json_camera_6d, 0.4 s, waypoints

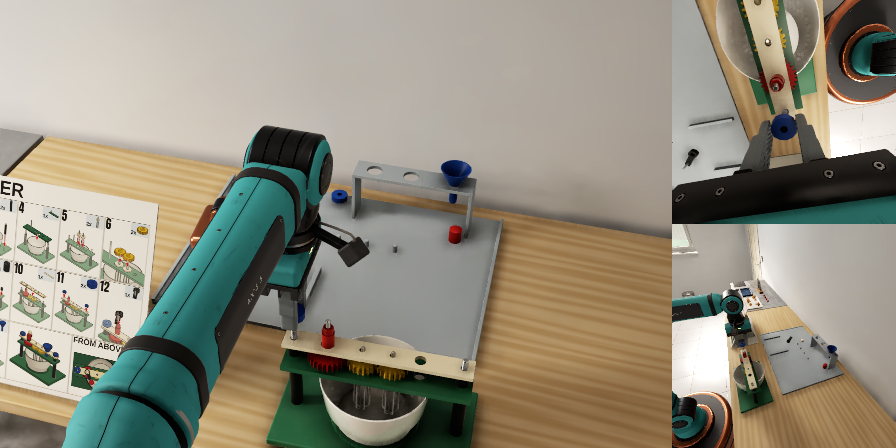R -54 110 1067, -1 78 63, -24 61 -76, 29. Base. Camera 1801, 0 -78 -62
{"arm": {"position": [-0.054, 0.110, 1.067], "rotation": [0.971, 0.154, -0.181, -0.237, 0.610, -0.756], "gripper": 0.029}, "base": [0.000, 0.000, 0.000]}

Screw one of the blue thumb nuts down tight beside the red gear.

{"arm": {"position": [-0.053, 0.120, 1.071], "rotation": [0.971, 0.151, -0.184, -0.238, 0.606, -0.759], "gripper": 0.024}, "base": [0.000, 0.000, 0.000]}
